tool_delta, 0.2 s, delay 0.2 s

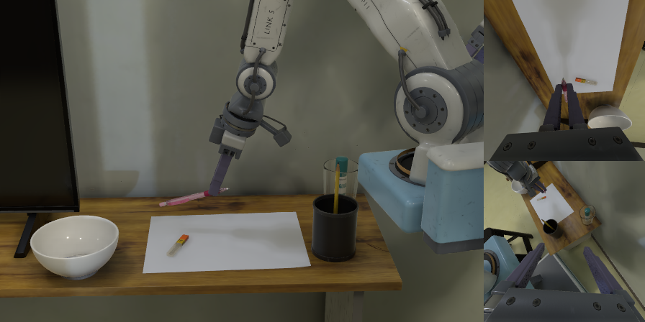R 349 345 1102, -57 82 5, 52 31 80, 80. L -54 535 1119, -32 93 19, -10 17 -98, 10. Camera 1105, 0 40 92, 100 1 0

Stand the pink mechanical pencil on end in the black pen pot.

R500500500 L526513439508535474497
